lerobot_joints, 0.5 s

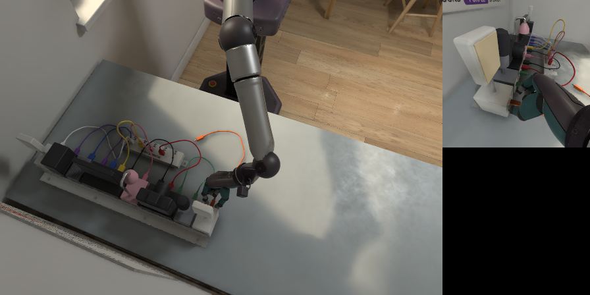R joints -20 84 23 40 103 -73 -19, 749 183 844, 53 -3 -85, -4 -100 0, 9, tips 15 30 125, 15 64 126, 6 43 70, -10 41 61, -22 39 56. Torso joints 733. Base. Camera 969 316 1797, -39 -17 -90, -37 93 -1
{"j1.pos": -20.0, "j2.pos": 83.7, "j3.pos": 23.1, "j4.pos": 39.7, "j5.pos": 102.9, "j6.pos": -73.1, "j7.pos": -18.5, "grip.pos": 9, "thumb_x.pos": 15.2, "thumb_y.pos": 30.3, "thumb_z.pos": 124.6, "index_x.pos": 15.3, "index_y.pos": 64.4, "index_z.pos": 125.7, "middle_x.pos": 6.5, "middle_y.pos": 43.2, "middle_z.pos": 69.8, "ring_x.pos": -9.8, "ring_y.pos": 40.5, "ring_z.pos": 61.4, "little_x.pos": -21.5, "little_y.pos": 39.1, "little_z.pos": 56.4, "t1.pos": 733.4, "forward.pos": 0.0, "left.pos": 0.0, "turn_left.pos": 0.0}

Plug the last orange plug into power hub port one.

{"j1.pos": -17.0, "j2.pos": 64.7, "j3.pos": 21.7, "j4.pos": 66.7, "j5.pos": 107.0, "j6.pos": -76.6, "j7.pos": -3.4, "grip.pos": 8, "thumb_x.pos": 14.8, "thumb_y.pos": 31.1, "thumb_z.pos": 124.6, "index_x.pos": 15.0, "index_y.pos": 63.0, "index_z.pos": 125.7, "middle_x.pos": 6.5, "middle_y.pos": 43.3, "middle_z.pos": 73.6, "ring_x.pos": -9.8, "ring_y.pos": 40.5, "ring_z.pos": 64.4, "little_x.pos": -21.1, "little_y.pos": 39.2, "little_z.pos": 59.2, "t1.pos": 733.3, "forward.pos": -0.1, "left.pos": 0.0, "turn_left.pos": 0.0}
